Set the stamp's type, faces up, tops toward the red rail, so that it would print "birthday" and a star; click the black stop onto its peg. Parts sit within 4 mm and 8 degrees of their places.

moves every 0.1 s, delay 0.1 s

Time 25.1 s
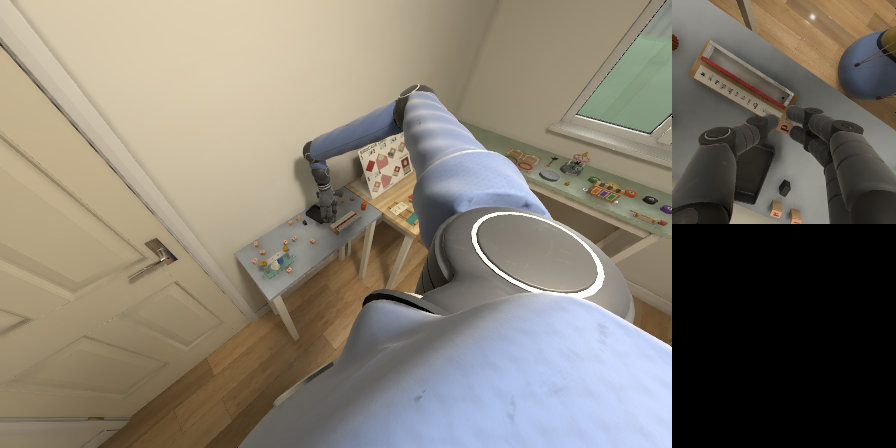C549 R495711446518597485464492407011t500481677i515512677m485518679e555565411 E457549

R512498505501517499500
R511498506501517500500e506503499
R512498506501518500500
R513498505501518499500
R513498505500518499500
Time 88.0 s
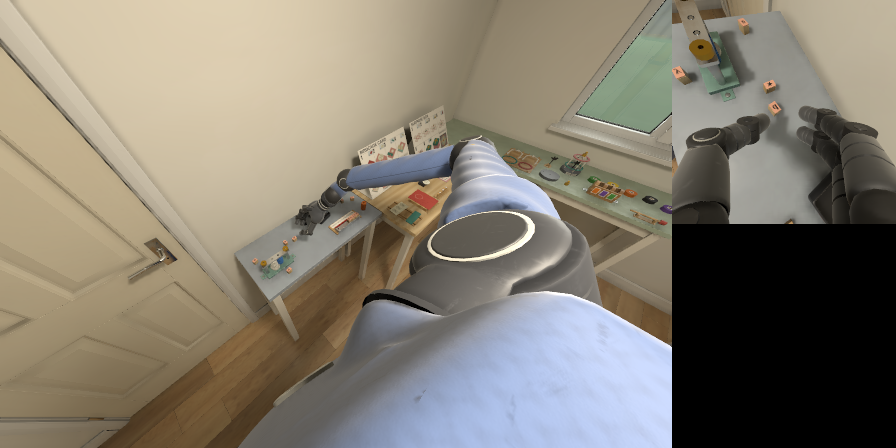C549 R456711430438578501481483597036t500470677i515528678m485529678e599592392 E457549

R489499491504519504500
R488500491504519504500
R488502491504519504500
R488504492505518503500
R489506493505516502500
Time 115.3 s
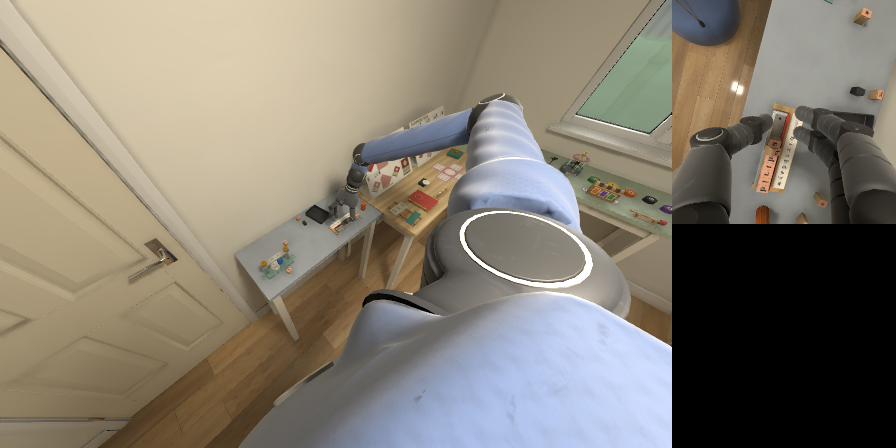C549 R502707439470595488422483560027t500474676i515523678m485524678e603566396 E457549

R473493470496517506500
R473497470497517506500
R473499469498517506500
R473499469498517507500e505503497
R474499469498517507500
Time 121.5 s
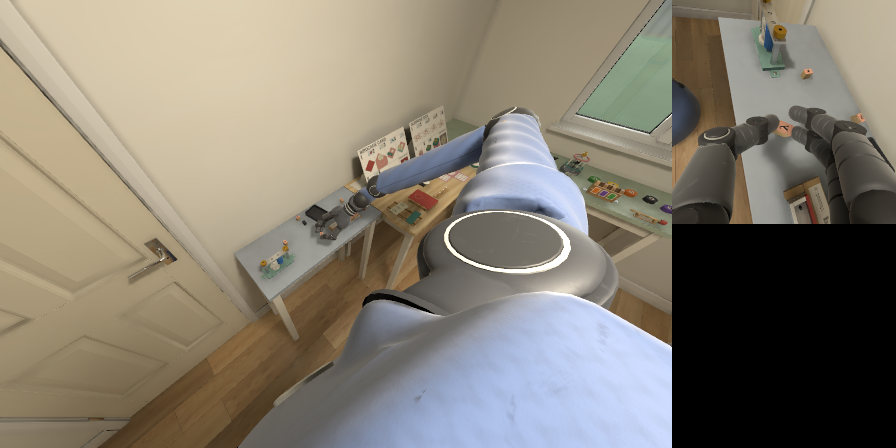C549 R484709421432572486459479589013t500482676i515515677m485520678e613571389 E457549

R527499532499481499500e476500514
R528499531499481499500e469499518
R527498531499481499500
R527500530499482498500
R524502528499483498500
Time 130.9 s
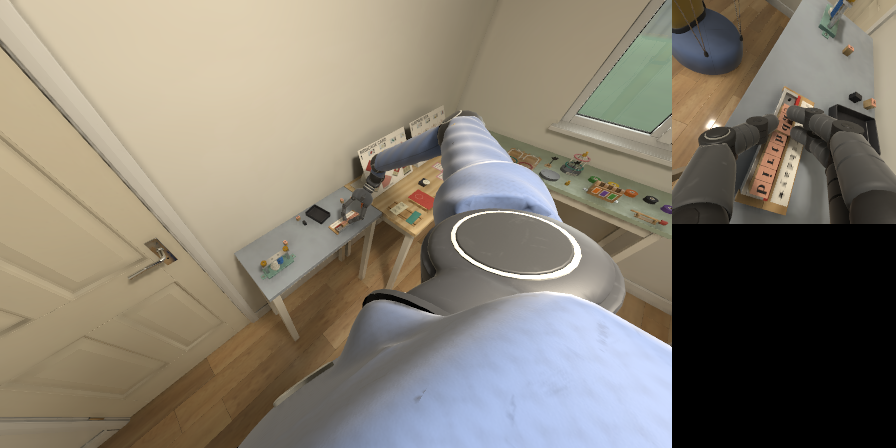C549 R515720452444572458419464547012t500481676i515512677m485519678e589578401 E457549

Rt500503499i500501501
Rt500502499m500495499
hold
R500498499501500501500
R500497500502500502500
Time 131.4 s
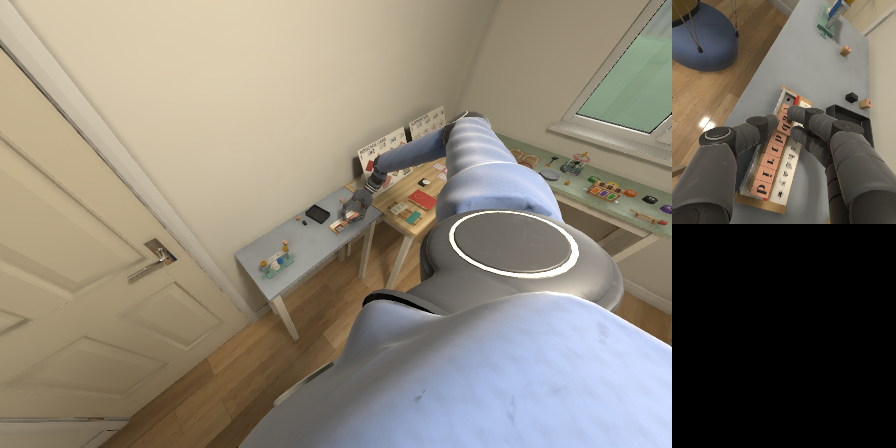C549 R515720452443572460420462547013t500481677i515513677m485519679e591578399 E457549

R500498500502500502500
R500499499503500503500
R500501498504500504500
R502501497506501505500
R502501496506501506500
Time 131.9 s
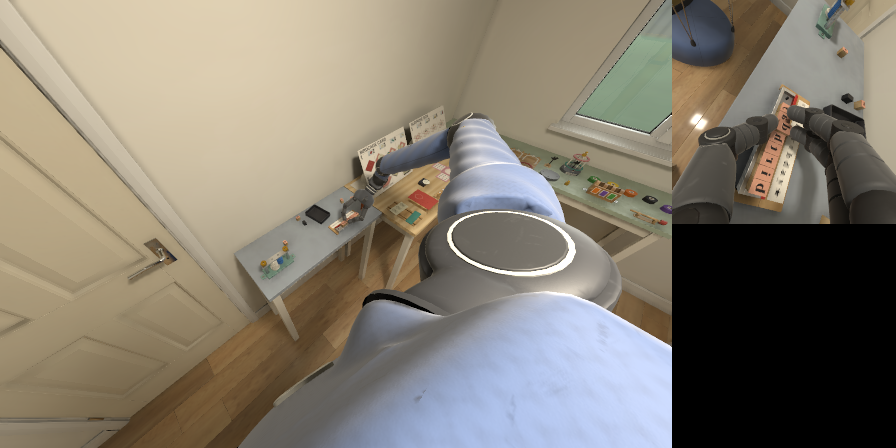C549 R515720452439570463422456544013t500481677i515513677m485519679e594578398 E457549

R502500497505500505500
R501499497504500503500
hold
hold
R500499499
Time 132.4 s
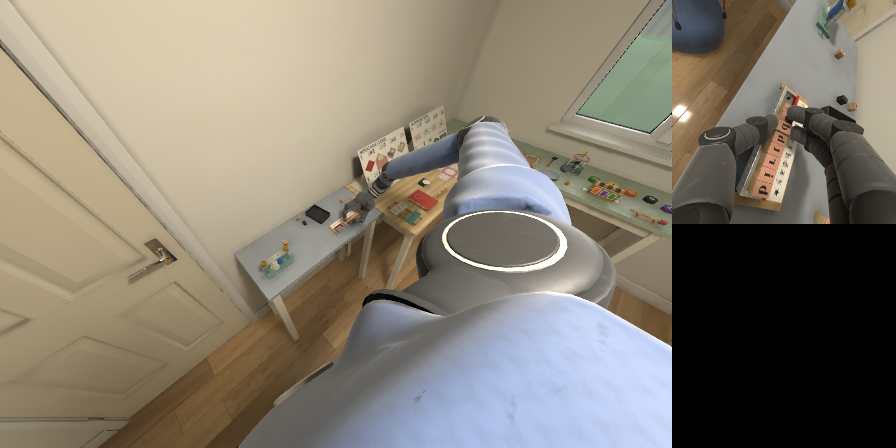C549 R515721452435569469425448541013t500481677i515513677m485519679e600579395 E457549

hold
hold
Rt500502499m500497499
Rt500501500m500499500
Rt500499500i500501500m500501500
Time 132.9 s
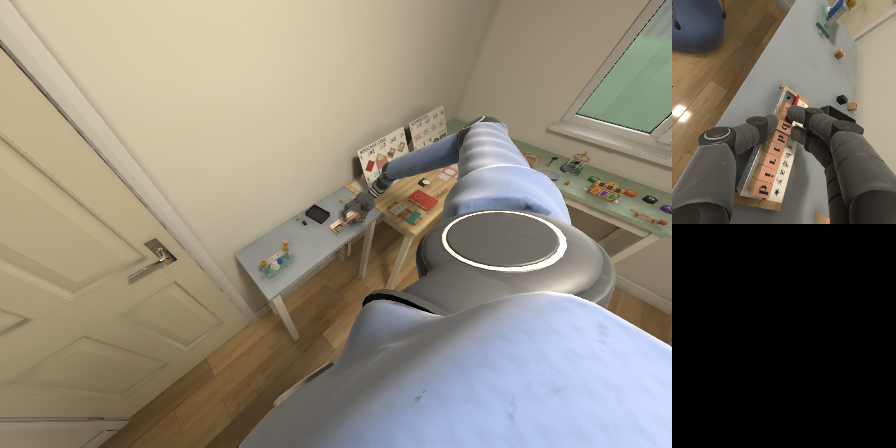C549 R515721452434569469425448541013t500481677i515513677m485519679e600579395 E457549

Rt500498500i500503500m500502500
Rt500496500i500504500m500504500
Rt500496500i500505500m500505500
Rt500495500i500508501
Rt500497500i500507501
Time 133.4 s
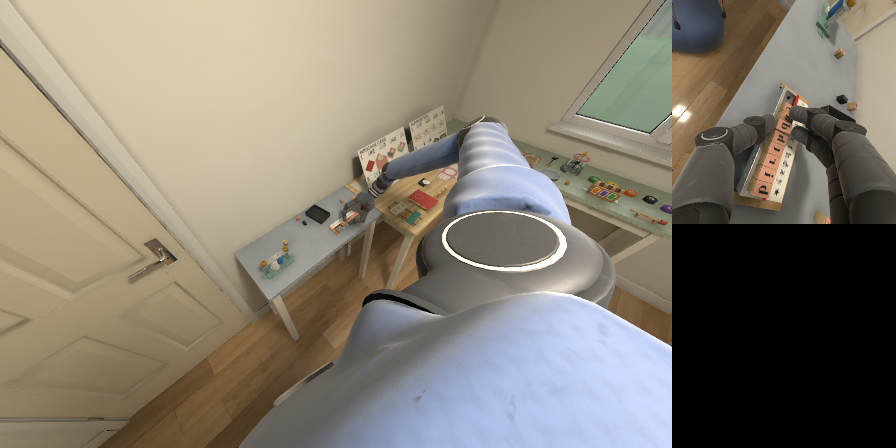C549 R515721452434569469425447541020t500477677i515516677m485522679e600579395 E457549

Rm500500499
Ri500503500
hold
hold
hold
R499488498t500496500i500505500m500505500
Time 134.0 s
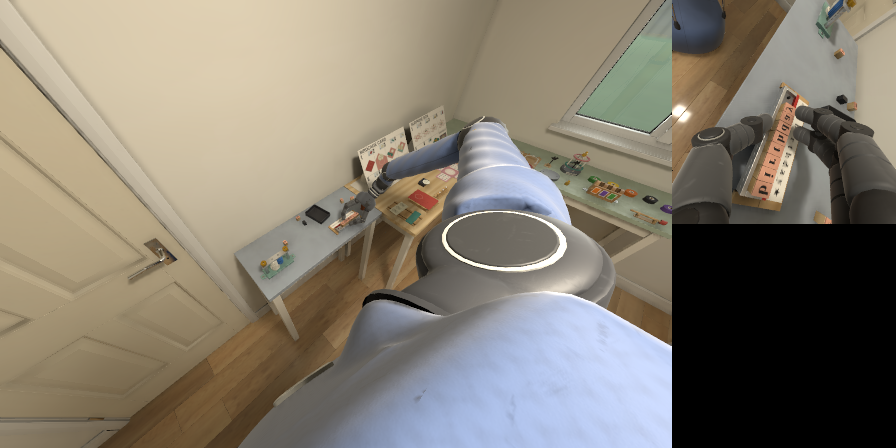C549 R515721452434569469425447541027t500474677i515524678m485524678e601579395 E457549

R495479496
R482476491499500499500e497489505
R468478486497499498500
R458485484496499498500
R454493482496500497500
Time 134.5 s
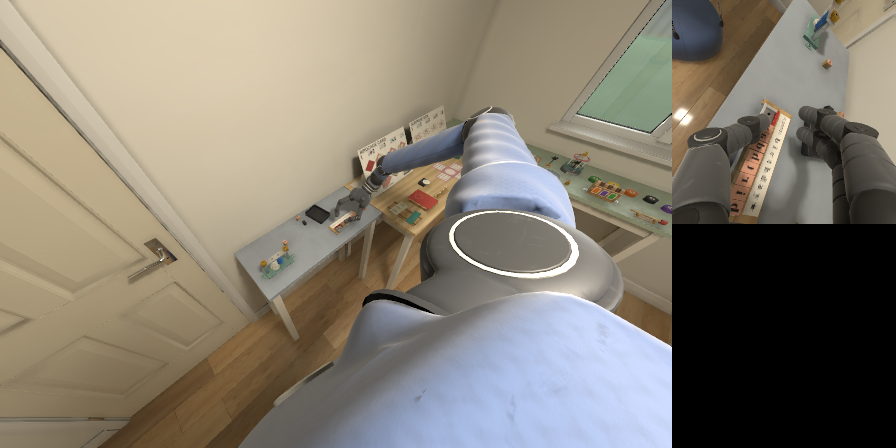C549 R505711448436569467424450542036t500470677i515528678m485528678e601573396 E457549

R453497480495499497500
R454498480495499497500
R453498480496499497500
R453498480496500497500e469507511
R453497480496500497500
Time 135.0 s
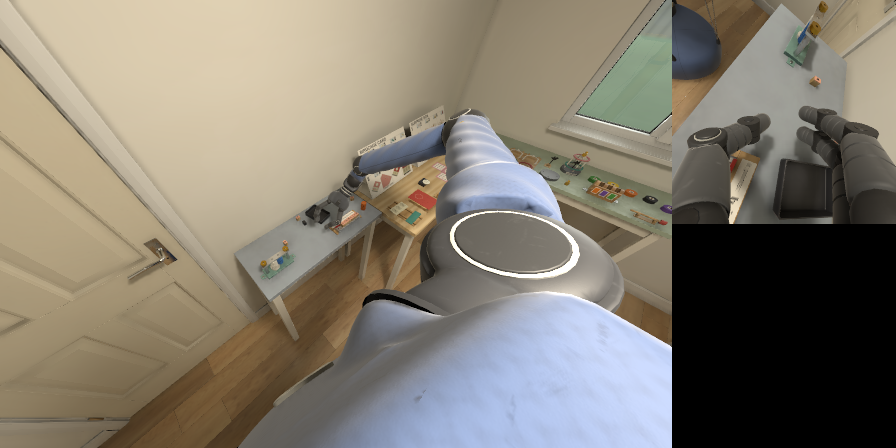C549 R477711436441570460421459546036t500470677i515528678m485529678e587577401 E457549

R453497480496499497500
R453498480496499497500
R453498481496500497500
R454499480496500497500e462509508
R454499481496499497500
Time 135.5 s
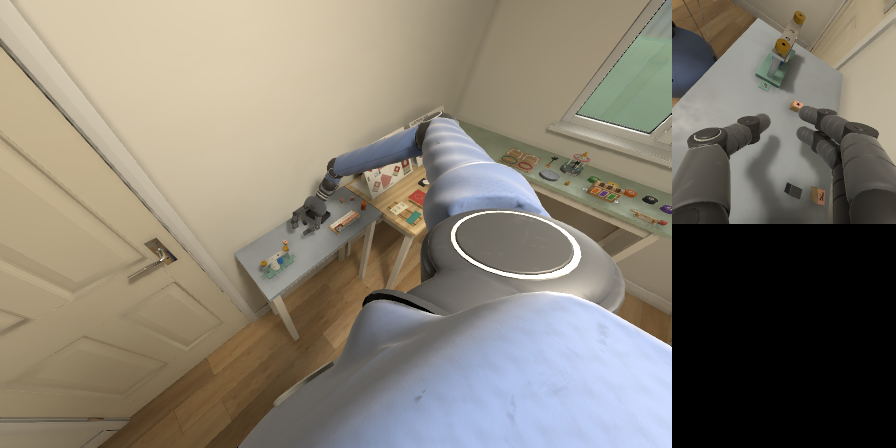C549 R454711427445569454419467548036t500470677i515528678m485529678e574580405 E457549

R459502483497499497500
R467507485498500498500
R479509490498500499500
R490509494
R498506498
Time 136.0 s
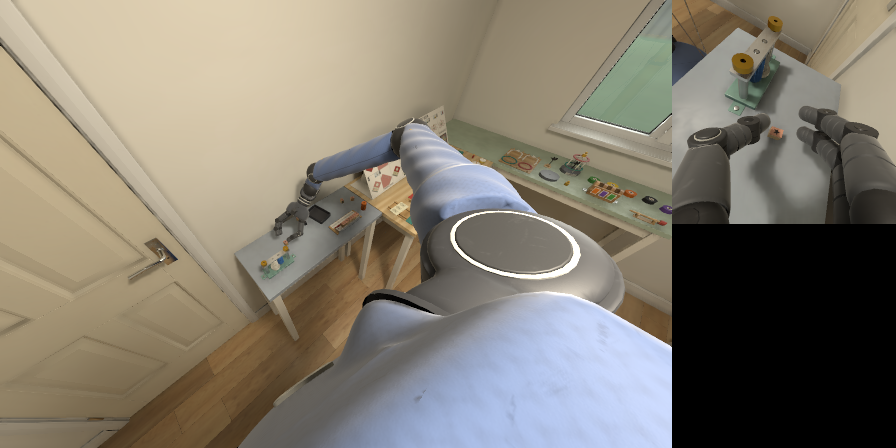C549 R437715420448569449417473549036t500470677i515529678m485529678e557586407 E457549

R499501498
hold
hold
R500505498t500501500i500499500m500499500
R500512498501499500500t500502500i500498500m500498500
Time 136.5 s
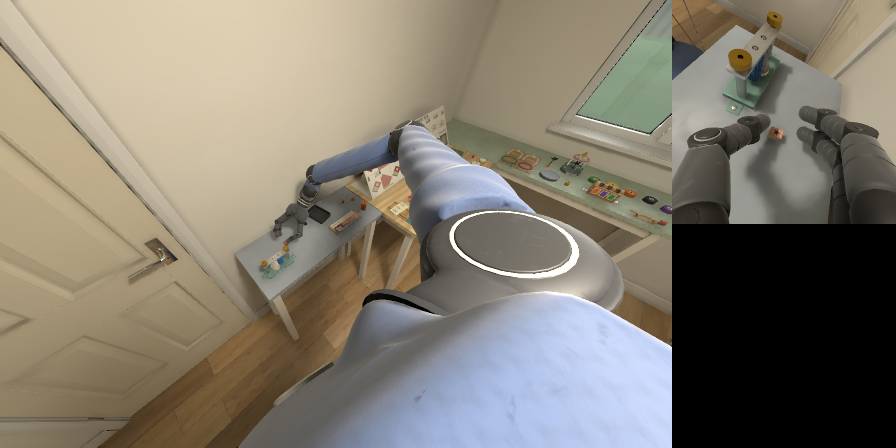C549 R436717420448569450417473549036t500470677i515528678m485529678e555588407 E457549

R500514498t500504499
R500513499500499499500t500503500i500497500m500497500
R501510498t500503499m500499500e486506500
R500507498t500504499i500497499m500497499
R500503499t500501500i500499500m500499500
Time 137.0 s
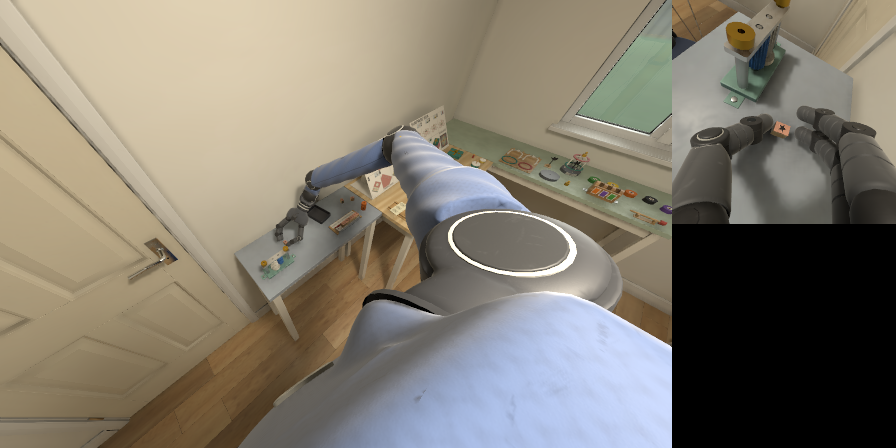C549 R436724420449569449416474547029t500474676i515525678m485526678e551591407 E457549

R501502499t500503499i500498499m500497499
Rt500499500i500500501m500501500
Rt500503500i500498500m500498500
Rt500501501m500499501
Rt500503501i500495500m500490501
Rt500504500
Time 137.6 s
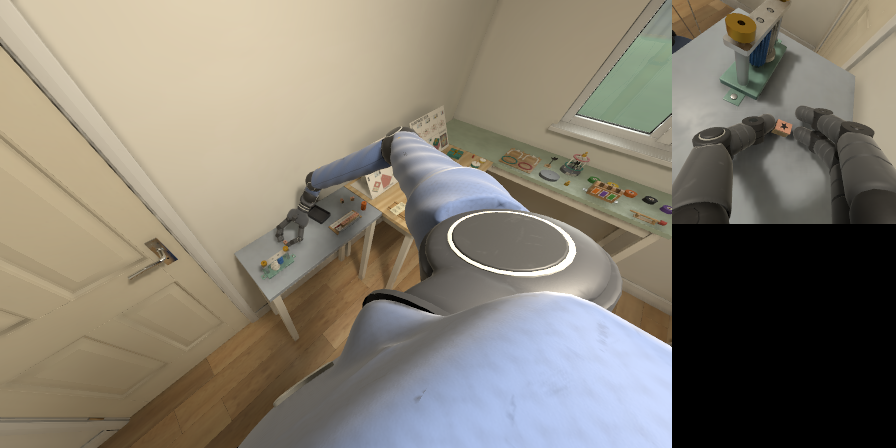C549 R436725420449569449416473547023t500478676i515523678m485523678e550591407 E457549

Rt500505500i500496500m500495500
Rt500501500i500495500
Rt500499500i500495500
Rt500502499i500499500m500496499
Rt500506498i500499499m500494498
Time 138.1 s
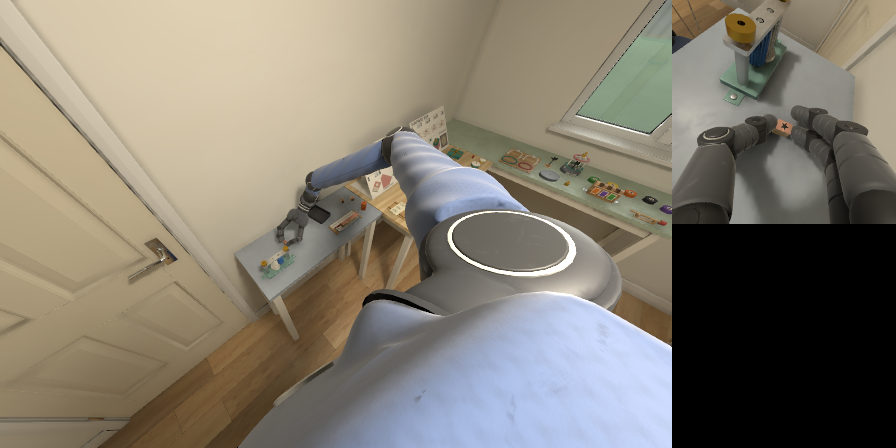C549 R436725420449569449416473547016t500479677i515516678m485519679e550591407 E457549

R500498498t500507498
Ri500499499
Rm500494498
hold
hold
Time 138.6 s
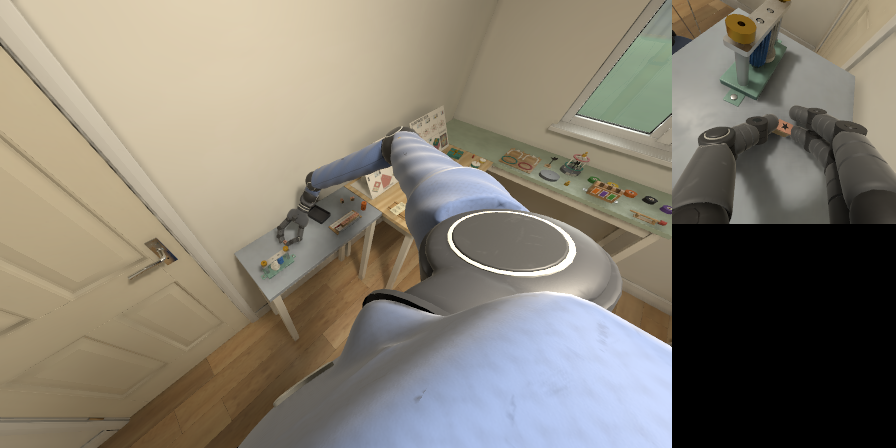C549 R436725420449569449416473547013t500481676i515516677m485518679e550591407 E457549

R502489499
R505478501
R516471505500501500500
R527469508499501499500
R537474512e523482501
R543483513498501499500e522485500
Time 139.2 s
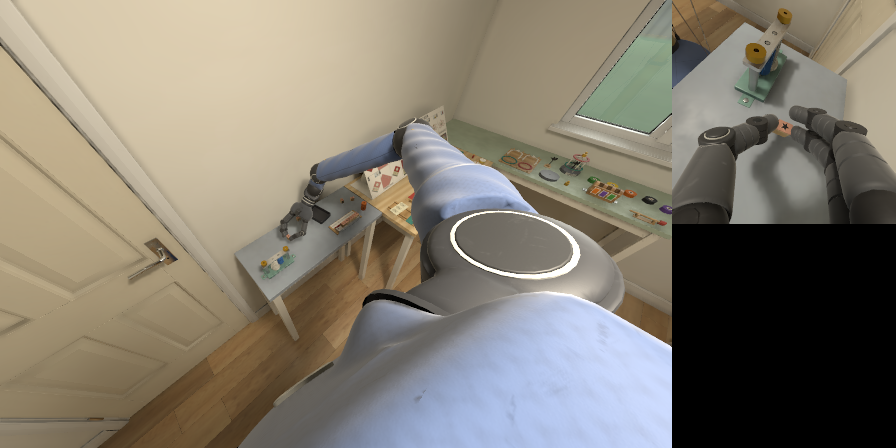C549 R443714422449570450416474548013t500481676i515516677m485518679e560584407 E457549

R547491516498501499500e520490498
R548496516498501499500e518495497
R547498516498501499500e514496497
R548499516e512496498
R548498515499501499500
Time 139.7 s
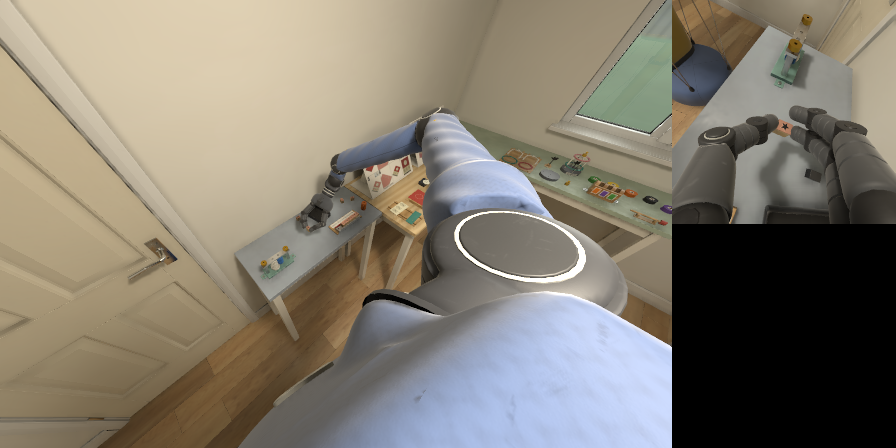C549 R471710432449569449417477551013t500481676i515516677m485518679e576576405 E457549

R549498515498501498500
R549498515
R546500515499501499500
R541501513499501499500
R535504511499500498500
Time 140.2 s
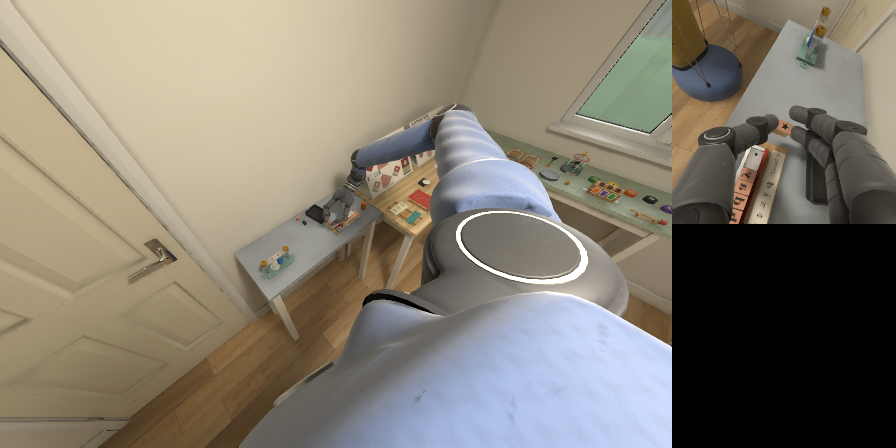C549 R495710441449569448418479553013t500481676i515516677m485518679e583574403 E457549

R522507507499500499500
R510509502
R504506499500500499500
R501501498
hold
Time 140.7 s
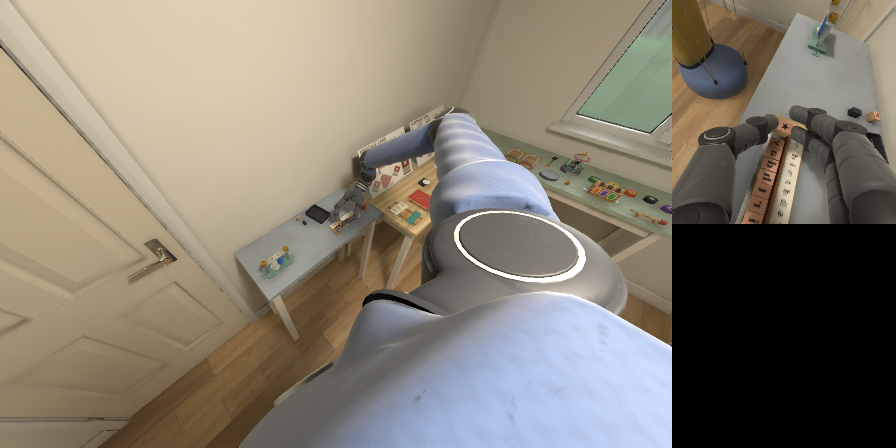C549 R506714444449568448418481554013t500481676i515516677m485518679e582576403 E457549

R500498498
R500499499
R499503500
R498508500500499500500
R498509499
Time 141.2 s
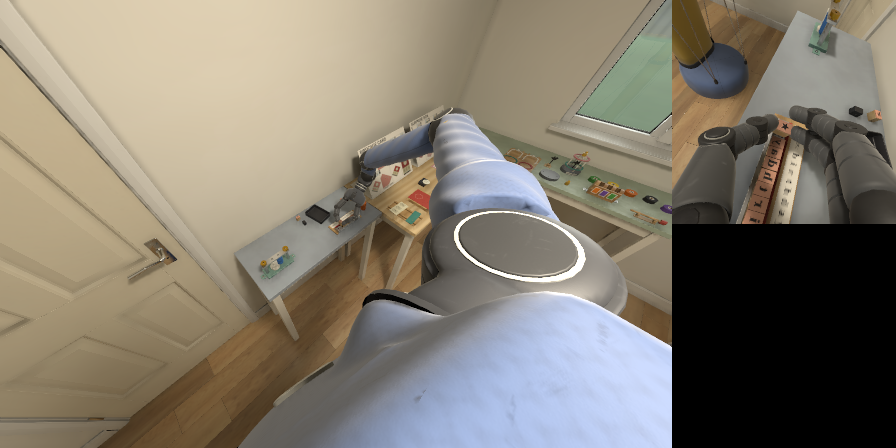C549 R506715445449569448418481554013t500481676i515516677m485518679e581577404 E457549

R500507498e488508502
R501504498e491506501
R500501499e491506501
R500501499
R499500500
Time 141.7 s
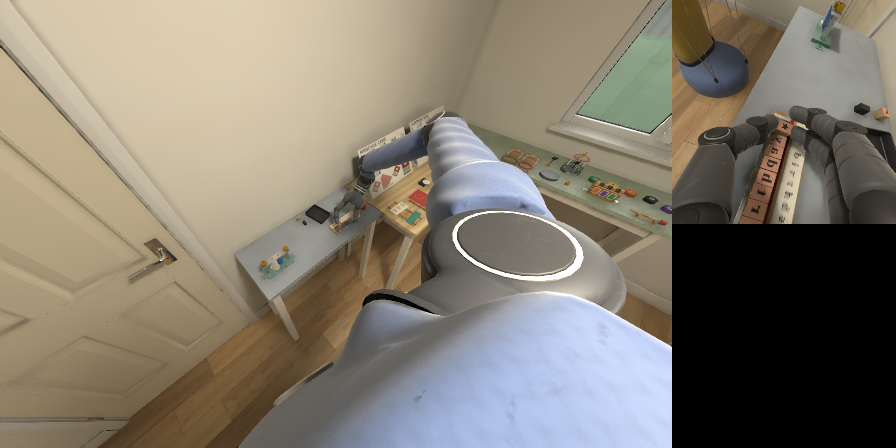C549 R506719445450568447418481554013t500481676i515516677m485518679e577580404 E457549

R500501498503500503500
R501501497506500505500
R504501497506501505500
R504501497505501505500
R503500498504500504500
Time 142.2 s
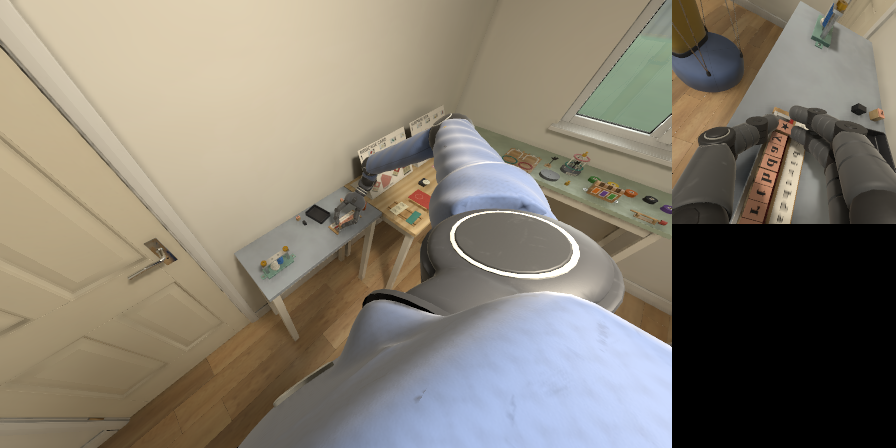C549 R506721445445569452419472552013t500481676i515516677m485518679e585580401 E457549

R502499499503500502500
hold
hold
hold
R501498498500500501500
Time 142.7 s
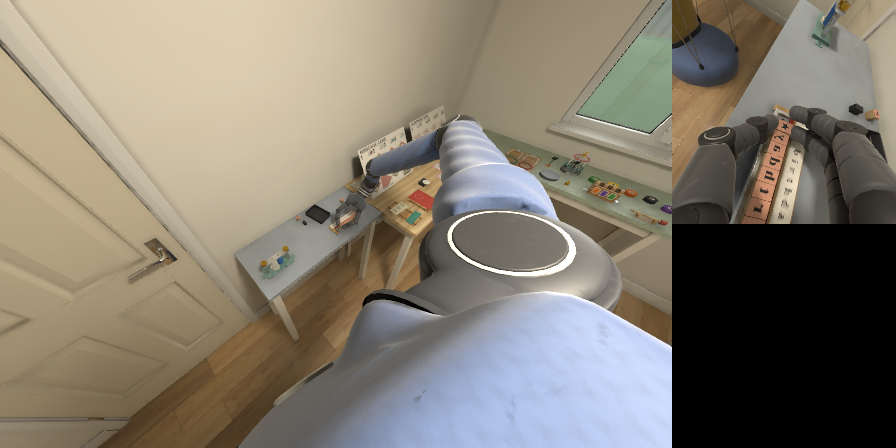C549 R507721445444569454420468551013t500481676i515516677m485518679e587580401 E457549

hold
R500499499
R500500499
R500500499t500502499m500496499
Rt500499500m500499500
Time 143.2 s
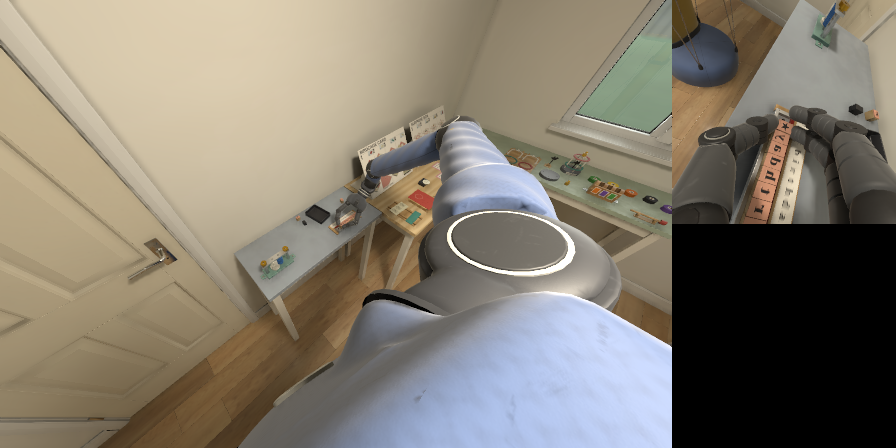C549 R507722445443568454420468551013t500482676i515516677m485518679e587581400 E457549

R500499499t500498500i500502500m500502500
Rt500497500i500503500m500503500
Rt500497500i500505500m500504500
Rt500495500i500505501m500505500
Ri500505501m500503499
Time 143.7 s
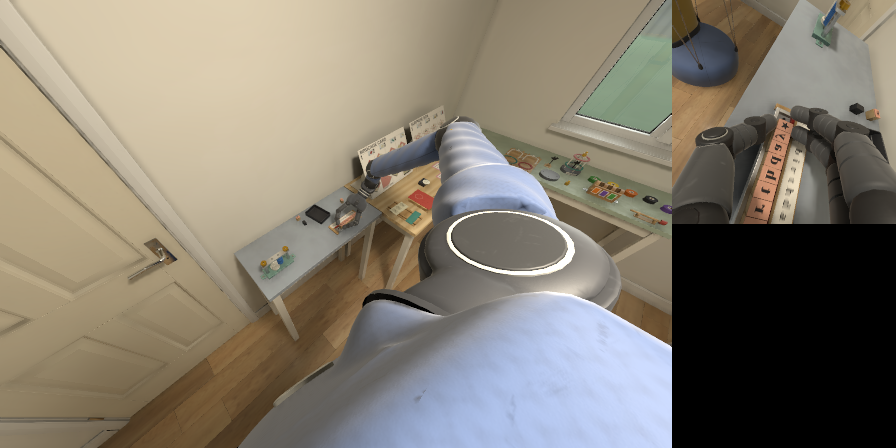C549 R507722445443568454420468551019t500478676i515518677m485521679e587581400 E457549

Ri500504501
hold
hold
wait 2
R499489499i500501500
R495479499
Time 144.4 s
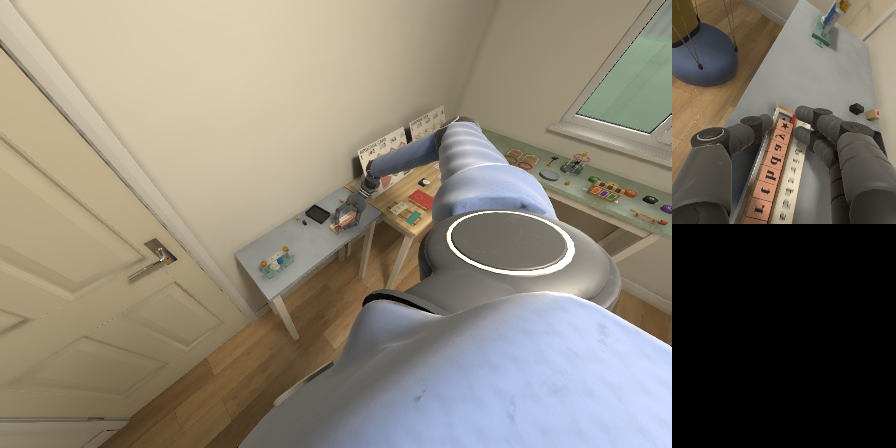C549 R507722445443568454420468551027t500474676i515523678m485524678e587581400 E457549

R483476501500501500500
R469479503500502500500
R457485506
R453493507500502501500
R451498507e469511507
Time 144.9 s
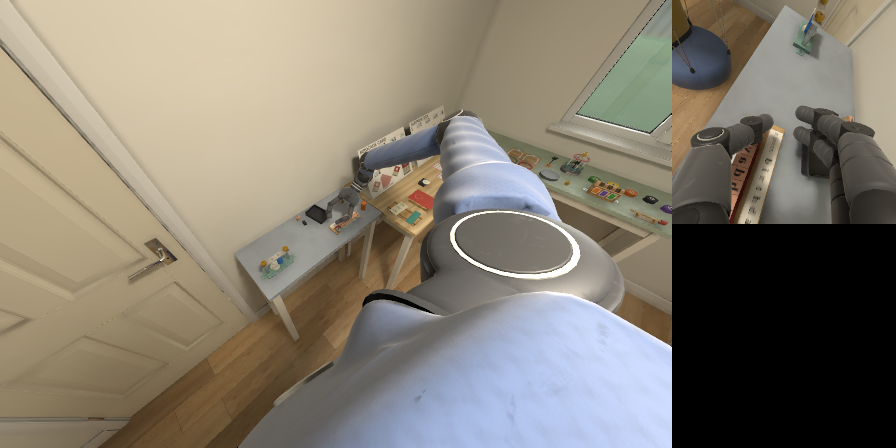C549 R494712447442568456421468553027t500474676i515524678m485524678e585578402 E457549

R453499506501502501500e469511506
R452498506501503501500e469513505
R454499506501503501500
R459502505501503501500
R466505504
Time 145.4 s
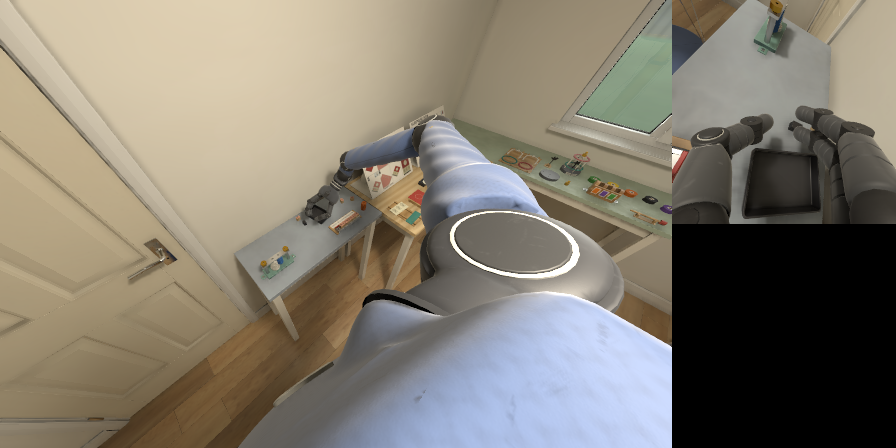C549 R466713452439567458424466556027t500474676i515524678m485524678e567584406 E457549

R478508503
R489510500501501501500
R498506499
R500500498
hold
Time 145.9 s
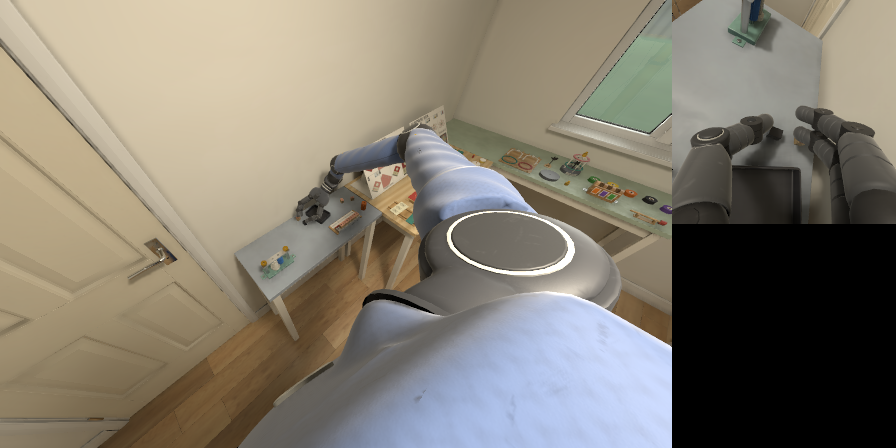C549 R458717454438567460426465557027t500474676i515524678m485524678e562589406 E457549

hold
R503495507t500495500i500505500m500505500
R507492516t500492500i500508500m500508500
R512491526i500508500m500508500
R515493532t500495500
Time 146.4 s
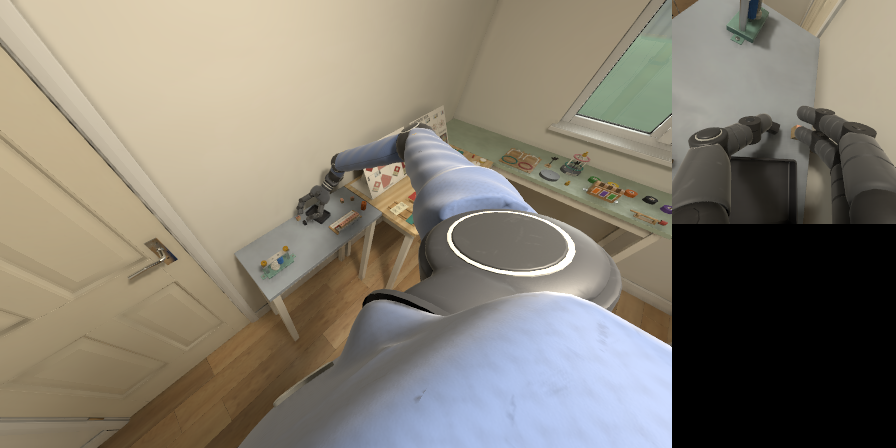C549 R459716458437567460426465557035t500471676i515528678m485528678e560588406 E457549

R513495527
R508496516
R504497506
hold
hold
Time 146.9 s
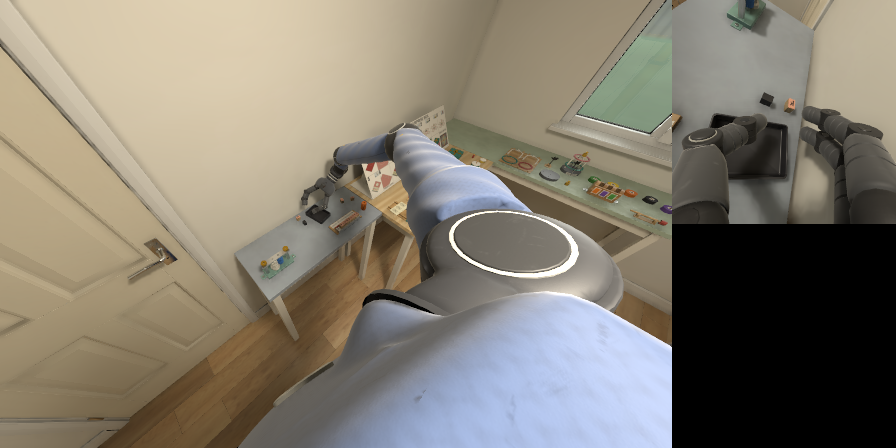C550 R465714470437567460426465557044t500466677i515533678m485533678e552589407 E457549

hold
hold
R497497492t500505500i500495500m500495500
R494496485
R491496477t500505500m500495500
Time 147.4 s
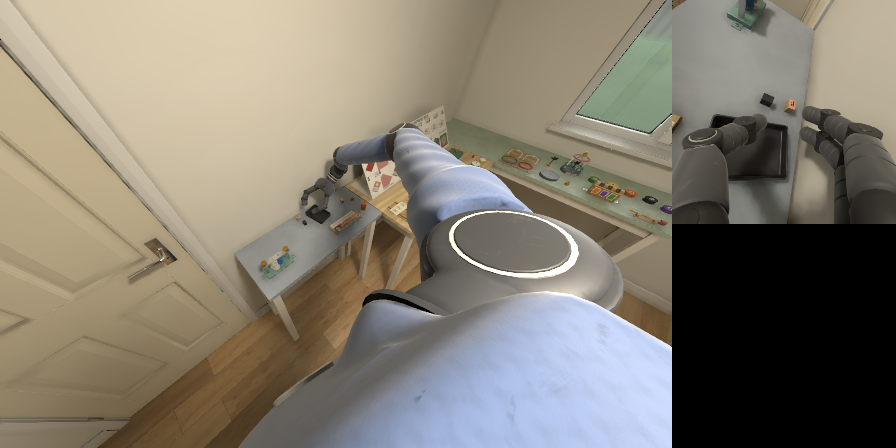C550 R464714468437567460426465557041t500468677i515531678m485531678e555588407 E457549

R489497471501500499500t500505500i500495500m500495500e513497499
R488501470t500501500i500499500m500499500e510500499
R489504475t500504499i500497499m500497499e504505498
R493507484t500501500i500499500m500499500
R497508492t500504499i500497499m500497499
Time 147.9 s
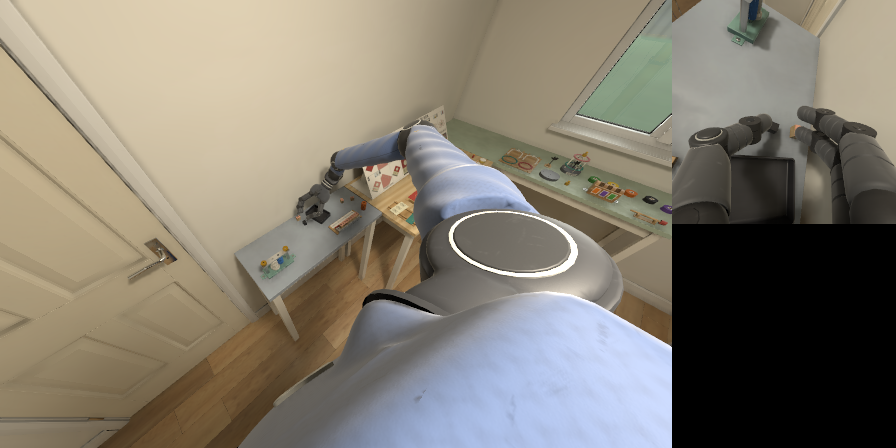C549 R458714456438568460425465557031t500473676i515526678m485526678e562586406 E457549

R499505495t500499500i500500501m500500501
R500500497t500503500i500498500m500498500
Rt500500501i500501500m500501500
Rt500504499i500498499m500498499
Rt500499500i500499500m500500501
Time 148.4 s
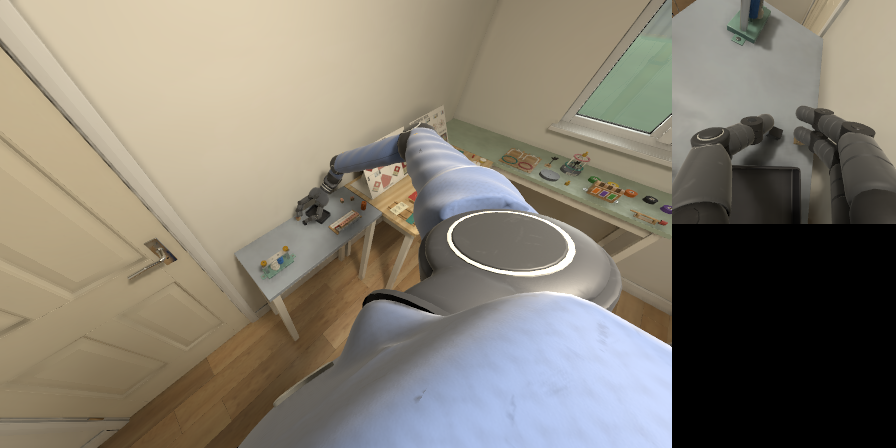C549 R457717454438568460425465557026t500476676i515524678m485524678e562588406 E457549

Rt500499500
R498496496t500489501i500509501m500509501
R496491490
R495489486
R495492486
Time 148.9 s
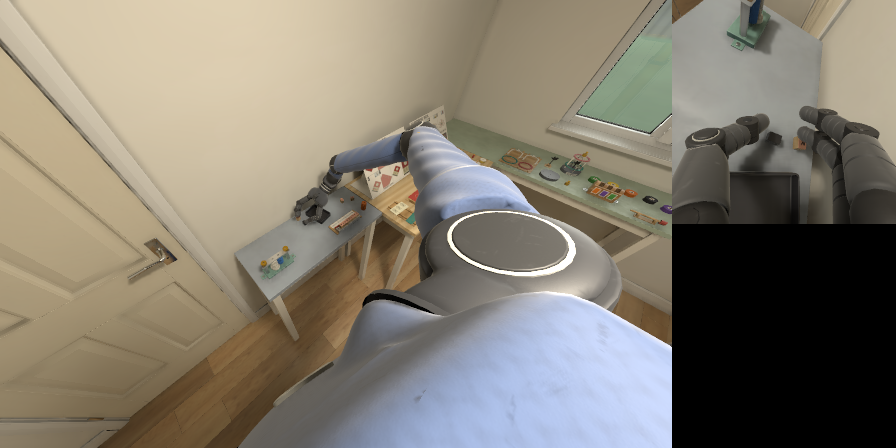C549 R456715451438568460425465557041t500468677i515531678m485531679e563587406 E457549

R496496489
R498498494
hold
hold
hold
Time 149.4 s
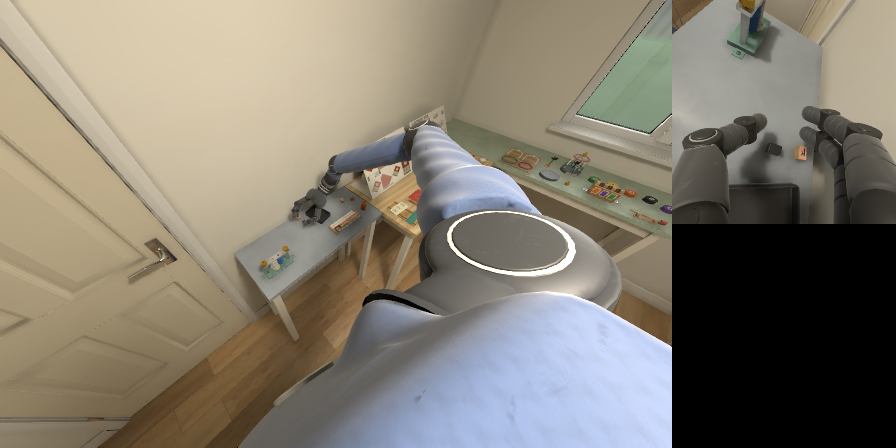C549 R455714448438568460425465557044t500466677i515533678m485533679e566586405 E457549

R504498506t500505500i500494500m500494500
R507499514499500501500
R506504513t500505500m500494500
R504509507t500505500i500495500m500495500
R502505503t500503499i500497499m500497499
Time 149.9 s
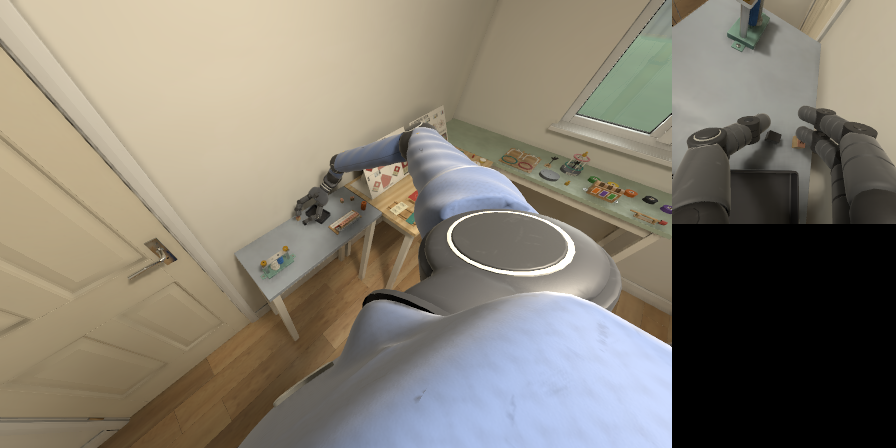C549 R457716453437567459426465557034t500471677i515527678m485527679e563588406 E457549

Rt500503500i500497500
R500498498t500503499i500498499m500497499
Rt500501500i500499500m500499500
R500500498t500502500i500498500m500498500
R500505498t500499501i500500501m500501501
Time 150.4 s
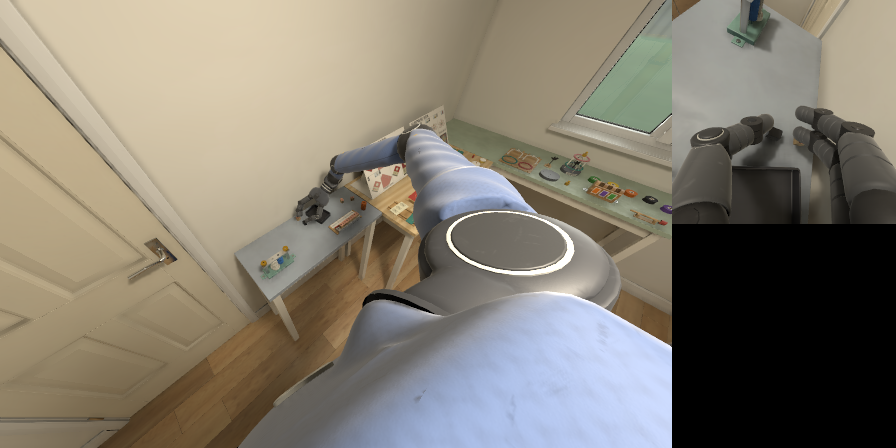C549 R457717454437567460426465557026t500475676i515524678m485523678e562589406 E457549

R500511498501501500500
R500514498t500499500i500501500m500501500
R501513498
R500509499
R500506499
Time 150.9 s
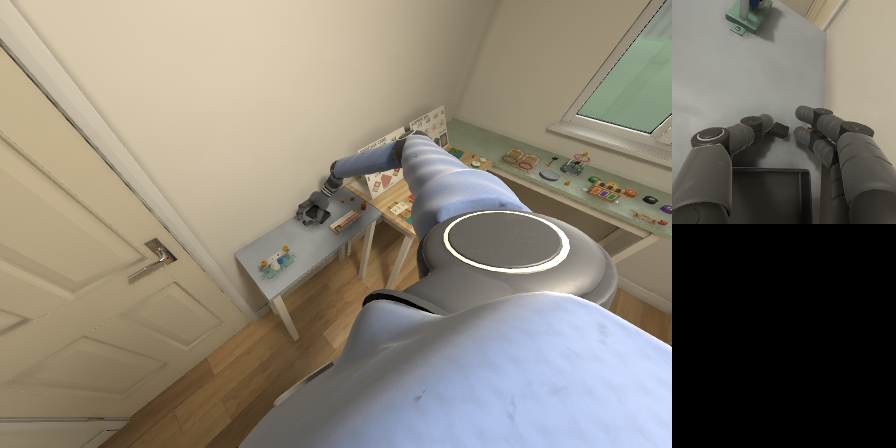C549 R458724454437567461426465557027t500474676i515524678m485524678e559594405 E457549

R500503498
R500501498
Rt500503500i500496500m500496500
Rt500509501i500495500
Rt500505501m500496500
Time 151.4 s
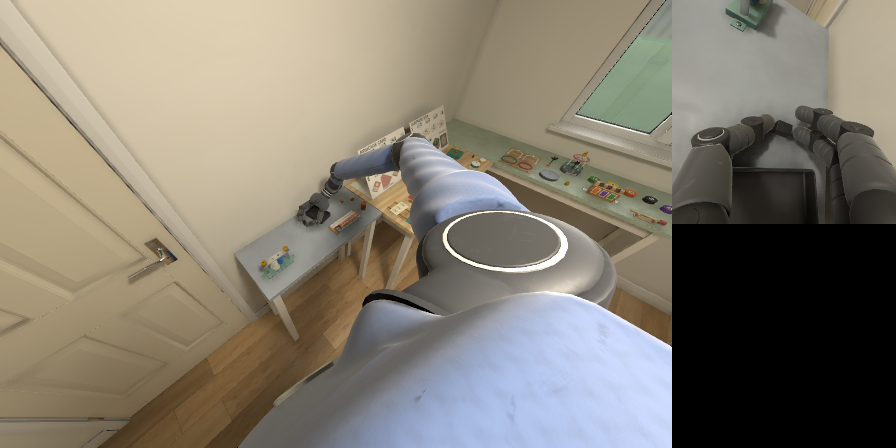C549 R457726454437567461426465557024t500477676i515523678m485523678e558595405 E457549

Rt500504501i500495500m500495500
Rt500498500i500495500m500499500
Rt500501500i500499500
Rt500504498i500499499m500498499
Rt500506498i500499498m500496498
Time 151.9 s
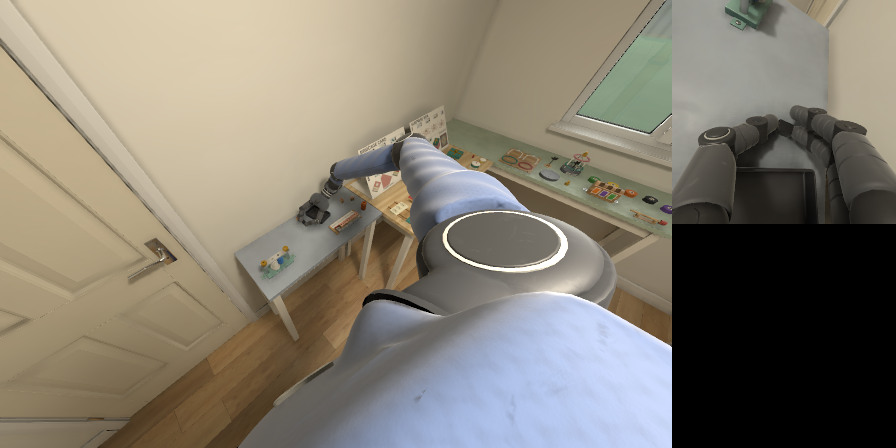C549 R457726454437567461426465557015t500481677i515517678m485521678e558595404 E457549

Ri500498499
Rt500503499i500499500m500496499
Rt500502500i500501501
hold
hold
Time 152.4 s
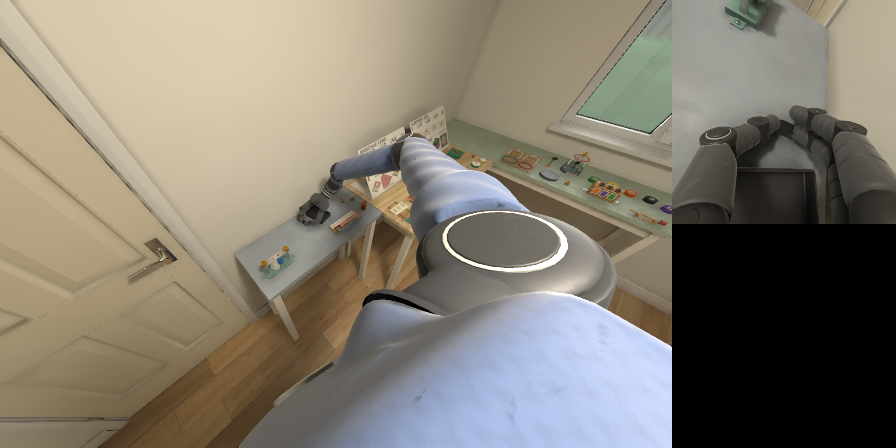C549 R457726454437567461426465557013t500483676i515516677m485521678e558595404 E457549

R502489498
R505479497
R515472495499500499500e515480503
R525470493498499498500
R535474491498498498500
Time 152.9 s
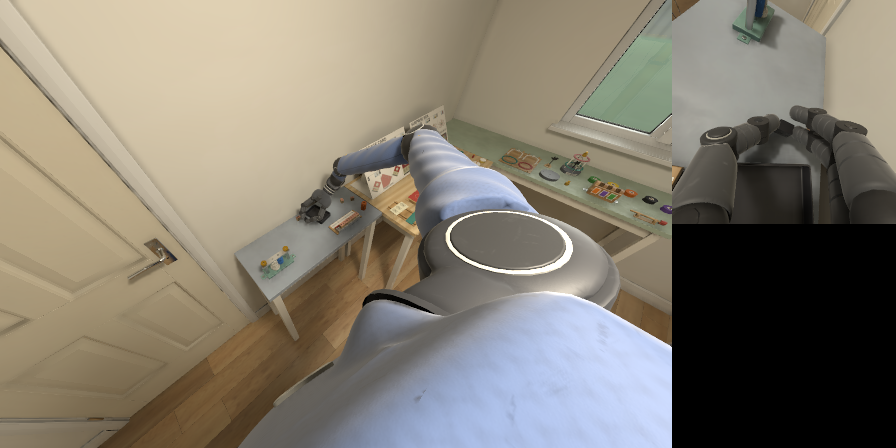C549 R462718452438568460426466558014t500483677i515516677m485521678e565589405 E457549

R542482488498497498500
R546490488497497498500t500503499i500499500
R546494488496497498500t500504499m500495499
R547498487497497497500
R546499487497497497500t500505498i500498499m500494498
